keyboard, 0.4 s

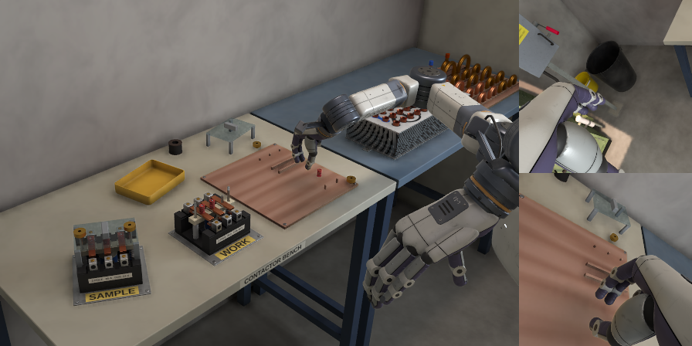R 144 828 1449, -3 100 5, -50 -6 86, 24, tips 15 27 124, 24 66 126, 7 66 126, -10 41 66, -21 39 59. L 212 514 602, 0 100 0, 99 0 17, 96, tips 15 12 123, 21 -106 124, 4 -106 125, -13 -107 122, -28 -104 102. Base. Camera 904, 2 51 86, 100 -3 0

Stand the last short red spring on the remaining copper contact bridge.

R> d40 f25 w39
